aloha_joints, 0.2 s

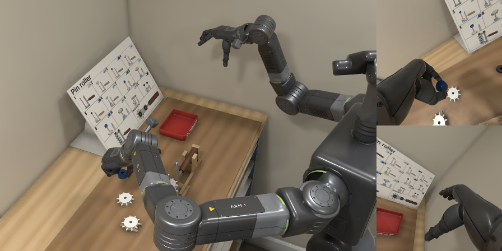R joints 67 13 -17 100 14 -102 19, 598 -182 331, 38 -1 -92, 92 0 38, 96, tips 15 -12 123, 21 106 124, 4 106 125, -13 107 122, -28 104 102. L joints 106 57 -108 94 70 -56 65, 576 311 142, 4 -15 -99, -96 -27 1, 14, tips 15 -26 124, 15 -65 126, 7 -45 62, -10 -43 56, -22 -42 51. Torso joints 319. Base. Camera -148 914 1100, 47 -61 -64, -78 -62 1
[1.858, 0.989, -1.893, 1.648, 1.219, -0.985, 1.126, 0.14, 0.015, -0.026, 0.124, 0.015, -0.065, 0.126, 0.007, -0.045, 0.062, -0.010, -0.043, 0.056, -0.022, -0.042, 0.051, 1.167, 0.226, -0.297, 1.748, 0.248, -1.776, 0.327, 1.00, 0.015, -0.012, 0.123, 0.021, 0.106, 0.124, 0.004, 0.106, 0.125, -0.013, 0.107, 0.122, -0.028, 0.104, 0.102, 0.319, 0.000, 0.000, 0.000]

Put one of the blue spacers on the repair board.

[1.747, 0.979, -1.920, 1.630, 1.106, -0.882, 1.203, 0.00, 0.018, -0.049, 0.117, 0.019, -0.042, 0.118, 0.007, -0.045, 0.062, -0.010, -0.043, 0.055, -0.022, -0.042, 0.051, 1.167, 0.226, -0.297, 1.749, 0.248, -1.776, 0.328, 1.00, 0.015, -0.012, 0.123, 0.021, 0.106, 0.124, 0.004, 0.106, 0.125, -0.013, 0.107, 0.122, -0.028, 0.104, 0.102, 0.319, 0.000, 0.000, 0.000]
